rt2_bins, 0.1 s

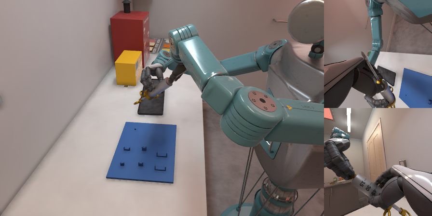R 562 -72 304, -26 85 -45, 74 48 47, 29, tips 15 21 125, 22 65 125, 4 66 125. L 498 -38 362, 41 -21 -89, 43 90 -2, 10, tips 15 -36 124, 21 -61 125, 4 -60 124. Base. Camera 501 717 728, 4 -84 -54, -100 -5 1

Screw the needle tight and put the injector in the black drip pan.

0 128 129 128 125 128 131 217 128 128 128 128 128 128 128 128 128 127 128 128 155 118 101 255 128 128 128 128 128 128 128 128 128 128 128 128
